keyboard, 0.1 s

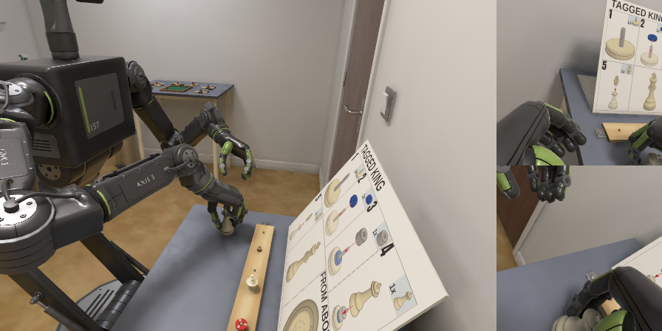R -47 452 614, 1 100 0, 93 -1 37, 22, tips 11 28 124, 25 63 126, 6 66 126, -10 42 57, -21 41 52. L -32 384 761, -9 62 -78, -99 0 11, 42, tips 15 -19 124, 21 -75 125, 4 -75 125, -12 -76 122, -28 -78 109. Base. Camera 481, 1 43 90, 100 -2 0

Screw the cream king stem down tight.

R> d1 e10 x15 little -1 2 -2
